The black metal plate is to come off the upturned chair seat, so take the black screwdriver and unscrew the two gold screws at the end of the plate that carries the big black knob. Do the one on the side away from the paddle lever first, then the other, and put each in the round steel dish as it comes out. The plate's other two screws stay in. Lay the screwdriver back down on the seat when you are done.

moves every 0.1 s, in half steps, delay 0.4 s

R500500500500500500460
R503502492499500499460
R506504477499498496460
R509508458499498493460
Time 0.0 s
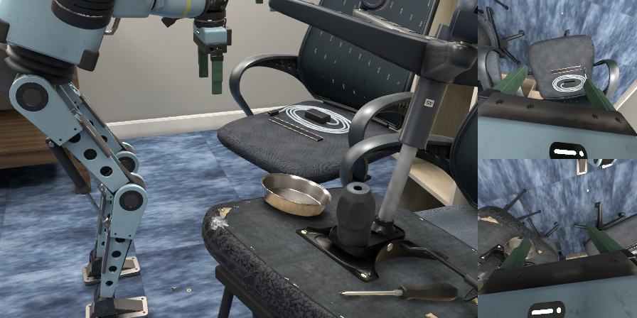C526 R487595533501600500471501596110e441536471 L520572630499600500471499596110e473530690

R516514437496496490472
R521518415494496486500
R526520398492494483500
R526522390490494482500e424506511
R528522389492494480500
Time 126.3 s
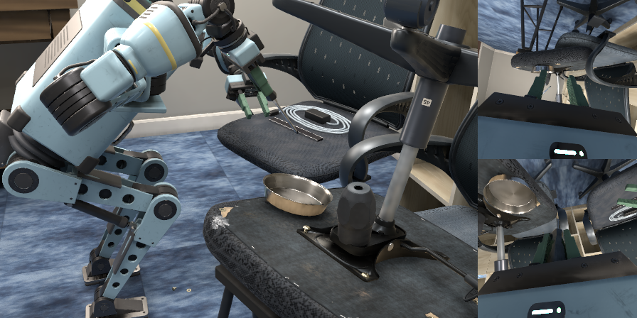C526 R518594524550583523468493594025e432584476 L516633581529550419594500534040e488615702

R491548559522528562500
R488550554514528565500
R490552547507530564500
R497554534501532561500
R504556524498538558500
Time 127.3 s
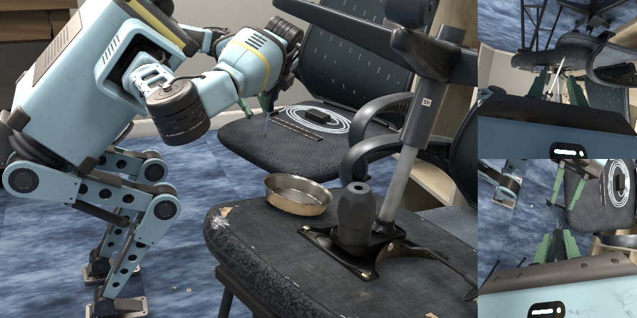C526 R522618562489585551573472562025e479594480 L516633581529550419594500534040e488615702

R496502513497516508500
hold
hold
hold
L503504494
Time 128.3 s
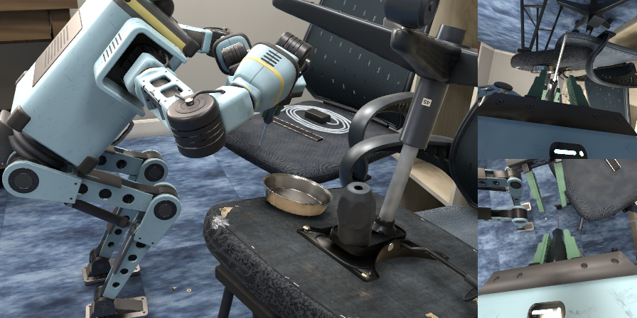C526 R522625566484585550594498533025e483598481 L516634580529550419594500534040e488615702

L512518472
L507512482
L503506492
L500502497
hold
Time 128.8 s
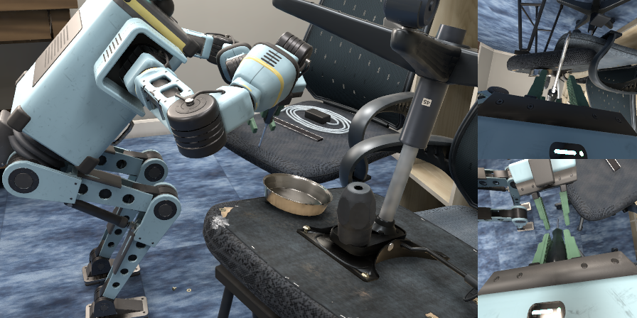C526 R522625566484585550594498533025e483598482 L520640570529550419594500534040e489619691

hold
L500500500500500500460
hold
hold
hold
hold
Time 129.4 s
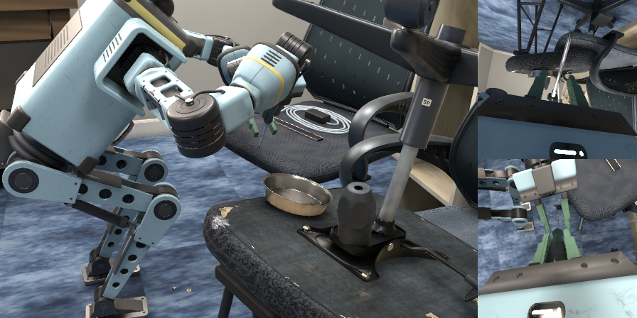C526 R522625566484585550594498533025e483598481 L520641569529550419594500534030e489620690

hold
hold
hold
R501500501500500500516
hold
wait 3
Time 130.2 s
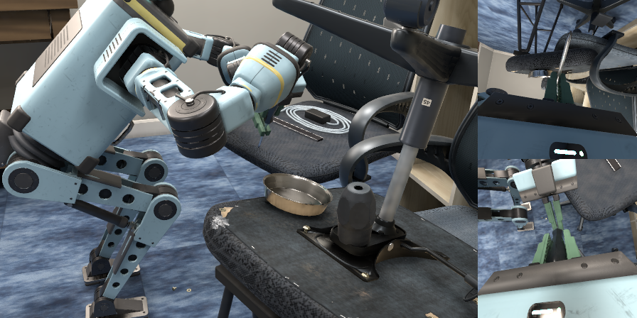C526 R522625566484585550594499533025e483598482 L520641569529550419594500534004e489620690

hold
R500494497
R503486492
R506470483
R507454476
R510442468
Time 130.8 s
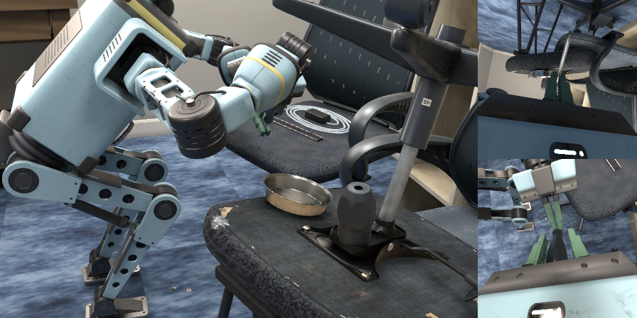C526 R523624566484585550594499533041e483598482 L520641569529550419594500534004e489620690

R513434462499500499500e506488500
R515442455494500494500e500488500
R515462449492500489500e489488494
R515492441487500482500
R516518434480500474500
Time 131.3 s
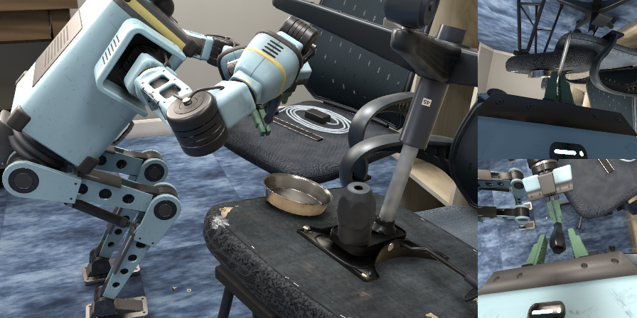C526 R525611558484585549594498533041e484596482 L520641569529550419594500534004e489620690

R516536431476500467500 L500498500
R516548428475500466500
R516550425472500466500
R515550424469500466500e419460492
R512546421469498471500
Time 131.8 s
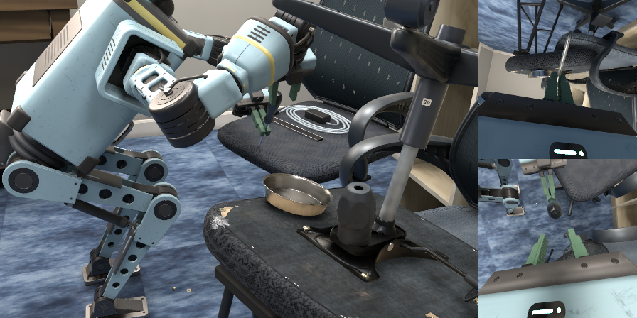C526 R529609544499592539593487534041e476591479 L520641569529550419594500534004e489620690

R508540414469496480500
R502532402468496490500
R494522394466494503500
R487512384466494514500e484482504
R484504375466494522500e499486504
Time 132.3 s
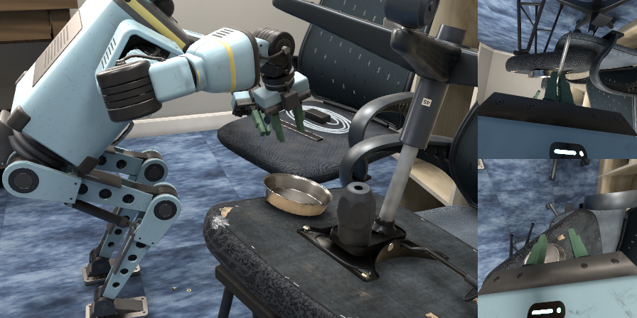C526 R533623520528596510585471543041e451577475 L520641569529550419594500534004e489620690

R484502375466492528500e510486504
R486504380467492529500e518488504
R492508392473492527500e524494502
R504514410480492522500
R515522432486490517500
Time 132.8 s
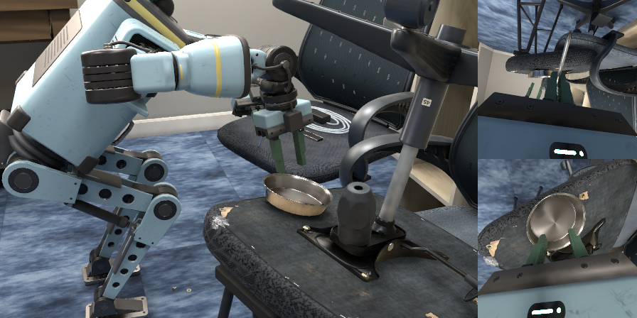C526 R529627488515597481584498554041e447572477 L520641569529550419594500534004e489620690

R524528456491490511500
R526524475497492506500
R520518486499494501500
R513510493
hold
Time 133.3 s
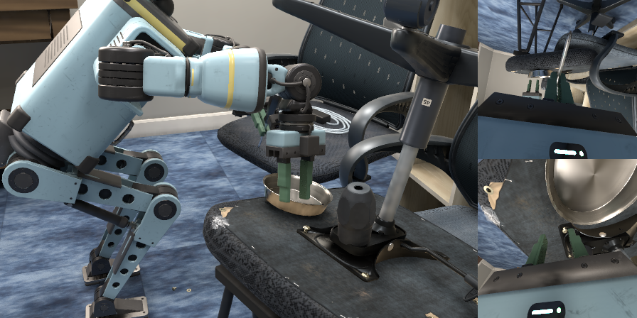C526 R530630467500594466578522559041e453572477 L520641569529550419594500534004e489619690

R500500500500500500500
hold
R500500500
R503506500500500500485
R504514499
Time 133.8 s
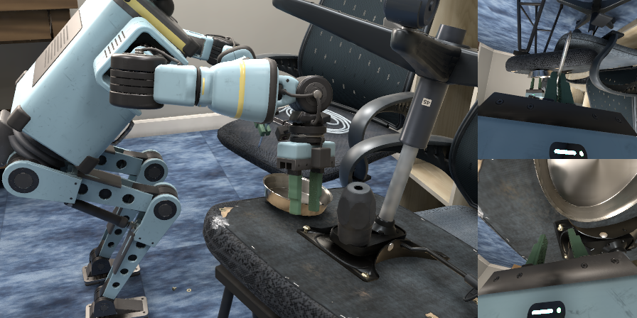C526 R534634464499594465575524562041e458575477 L520641569529550419594500534004e489619690

R506522497
R507528496
R507528496
R503524494
R501518493
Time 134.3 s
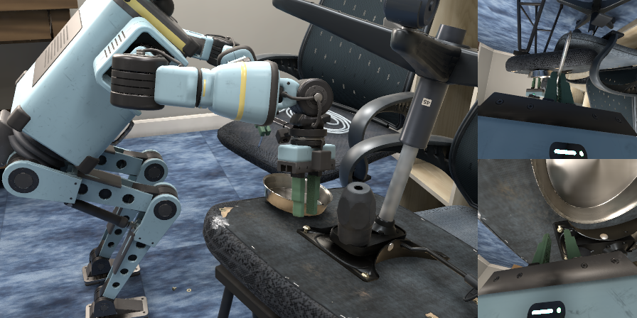C526 R535637463499594465575524562026e459576477 L520641569529550419594500534004e489619690

R500512494
R500508497
hold
hold
hold
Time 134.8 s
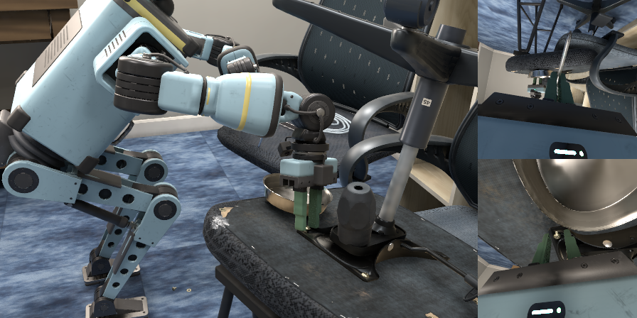C526 R536642462499594465575524562026e460577476 L520641569529550419594500534004e489619690

hold
R500502500500500500497
hold
R499502501500500500497
hold
R500498500500500500497
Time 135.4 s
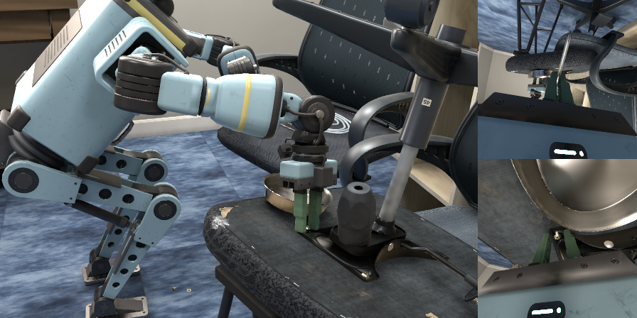C526 R536643462500594465575523562023e460577476 L520641569529550419594500534004e489619690

hold
R500500500500500500497
hold
R500500500500500500497
hold
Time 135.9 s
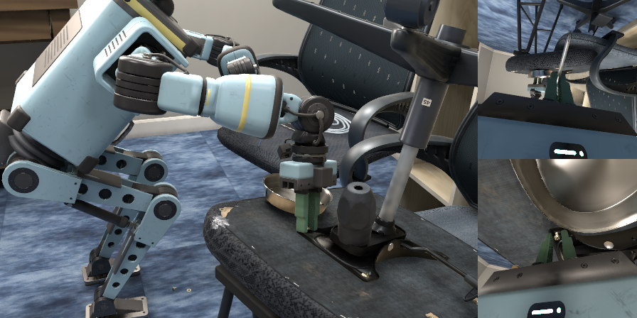C526 R536643462500594465575523562017e460577476 L520641569529550419594500534004e489619690

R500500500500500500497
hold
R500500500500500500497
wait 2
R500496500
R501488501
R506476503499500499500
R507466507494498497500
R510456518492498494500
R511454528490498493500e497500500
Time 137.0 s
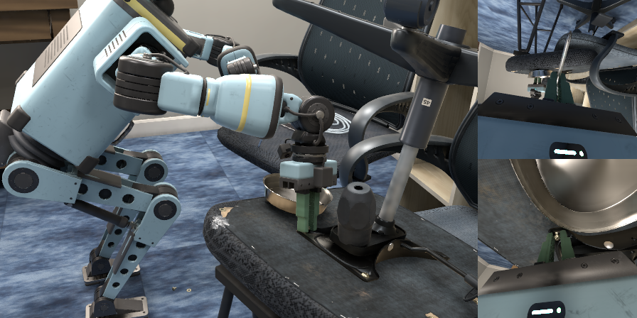C526 R536642462500594465575523562013e460577476 L520641569529550419594500534004e489619690

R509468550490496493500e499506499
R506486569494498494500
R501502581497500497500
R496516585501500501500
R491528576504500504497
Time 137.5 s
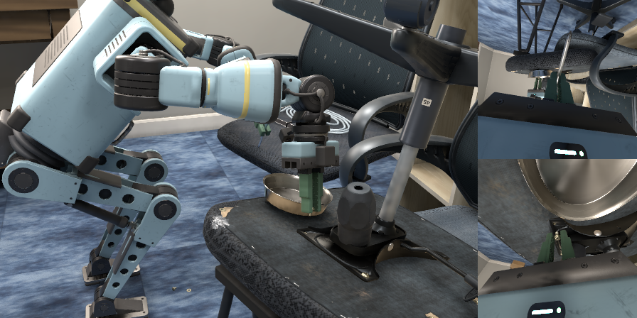C526 R538632467504591459575524561014e460576477 L520641569529550419594500534004e489620690

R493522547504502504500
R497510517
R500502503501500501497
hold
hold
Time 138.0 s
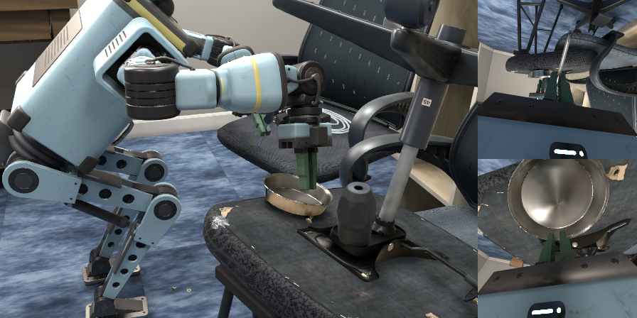C526 R537635488505591458575524562005e465581477 L520641569529550419594500534004e489620690

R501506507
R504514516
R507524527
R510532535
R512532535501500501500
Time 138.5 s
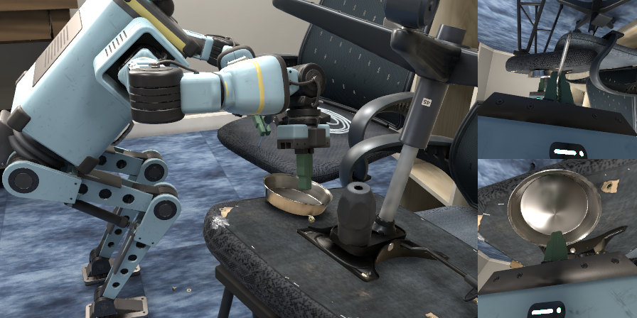C526 R537636489504591459575524561000e466581477 L520641569529550419594500534004e489620690

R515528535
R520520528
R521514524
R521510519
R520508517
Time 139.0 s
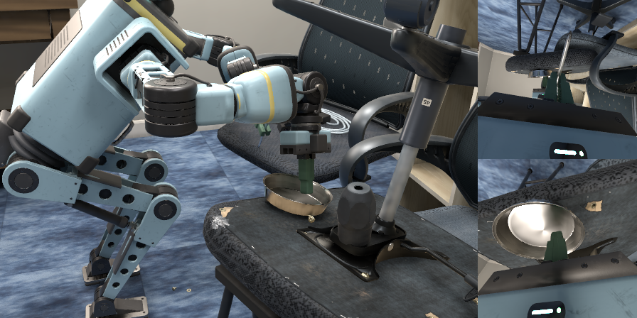C526 R540643498503591460575524562000e474589478 L520641569529550419594500534004e489620690

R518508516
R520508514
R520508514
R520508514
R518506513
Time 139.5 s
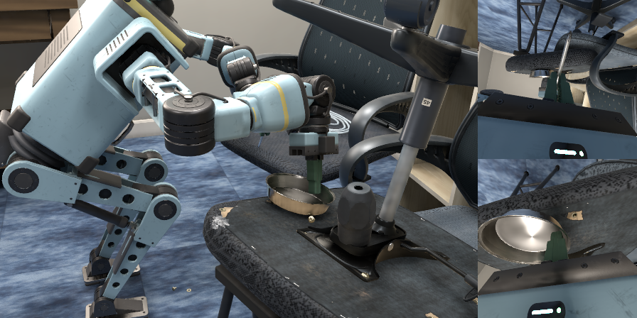C526 R546646503503591460575524561000e481598481 L520641569529550419594500534004e489620690

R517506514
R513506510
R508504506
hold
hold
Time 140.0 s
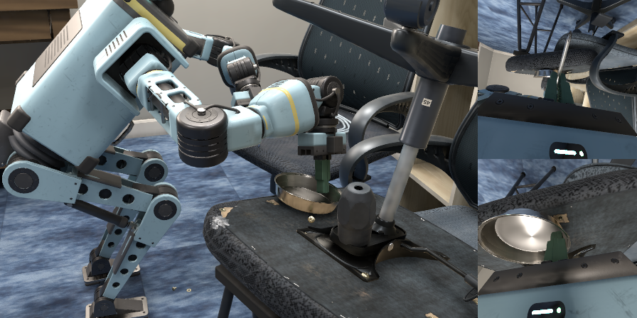C526 R551648507503591460575524561000e486605484 L520641569529550419594500534004e489620690

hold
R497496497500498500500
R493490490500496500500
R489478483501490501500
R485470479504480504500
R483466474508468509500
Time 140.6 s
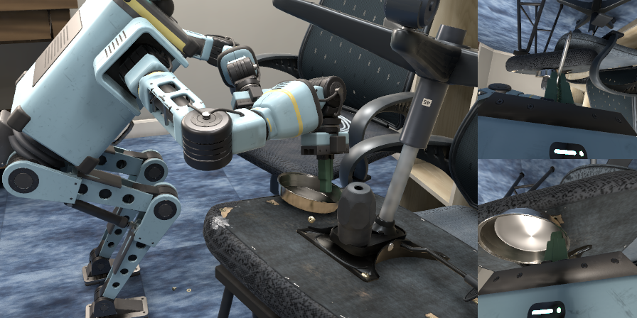C526 R552648507503591460575524562000e487606484 L520641569529550419594500534004e489620690

R485464473510460510500
R486466472510456513500
R486472469510454513500
R488480465511452511500
R488486462511452511500
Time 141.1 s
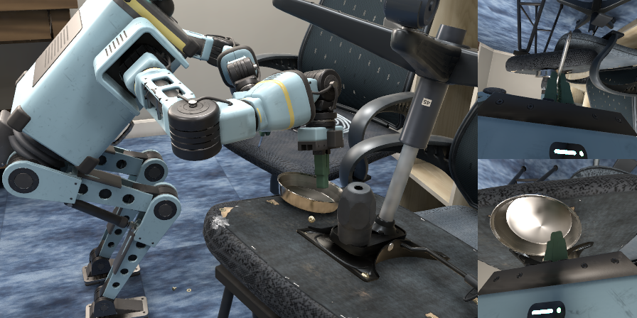C526 R548641502507593465561524576000e478595479 L520641569529550419594500534004e489620690

R488490462510454513500e463470494
R488494459508454511500e468478495
R488494459510452510500
R486494460511452511500
R488498462510452513500
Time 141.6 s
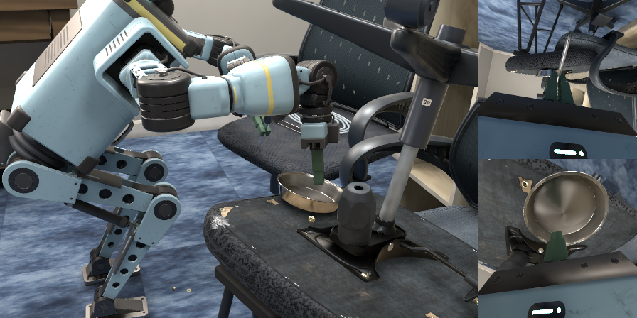C526 R544635493509597477519521596000e467582477 L520641569529550419594500534004e489620690

R488500462510452513500
R486502466508456511500
R486500469507458510500
R489502477506468509500
R493502484504480504500
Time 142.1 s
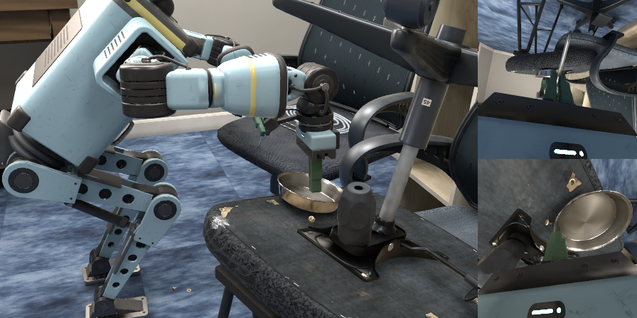C526 R541634482505599490474511596000e462578476 L520641569529550419594500534004e489620690

R499500493503490503500
R500498497
hold
hold
R500500500499500499525
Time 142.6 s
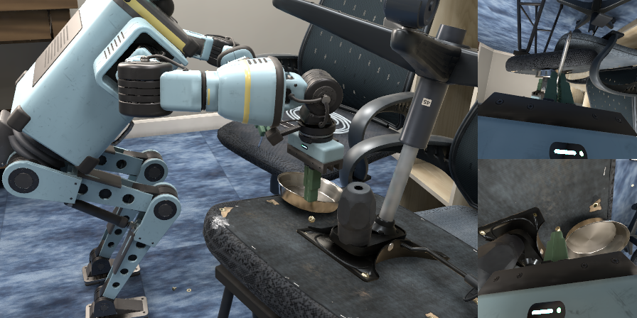C526 R538634475500600497447503584000e461578476 L520641569529550419594500534004e489620690

hold
R500500500500500500500
hold
hold
hold
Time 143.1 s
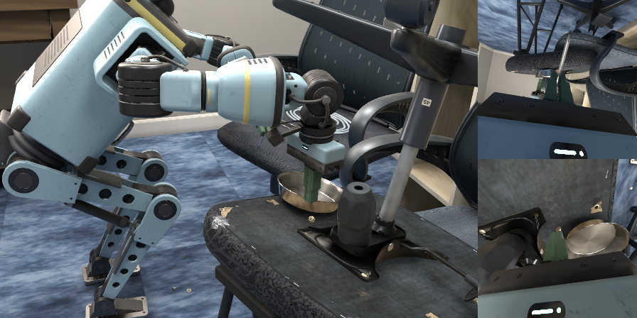C526 R538634475500600496446503584013e461578476 L520641569529550419594500534004e489620690

R500504500500492503500
R501508501501482504500
R501512501504472507500
R500516500504464510500
R501518501504462510500
R503518500504466510500
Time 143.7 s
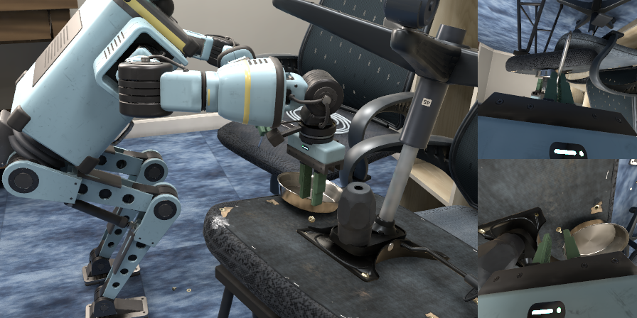C526 R538635475499600497442502582025e462579476 L520641569529550419594500534004e489620690

R504522501501476507500
R504526504501488504500
R503522506
R501516501
R501510501
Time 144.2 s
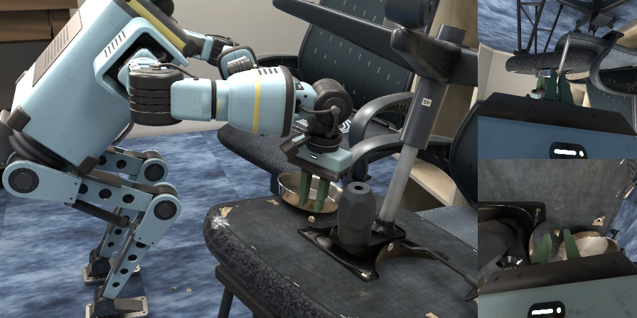C526 R539639476491600499420493560025e467583477 L520641569529550419594500534004e489620690

hold
hold
hold
R500502500
R500506500
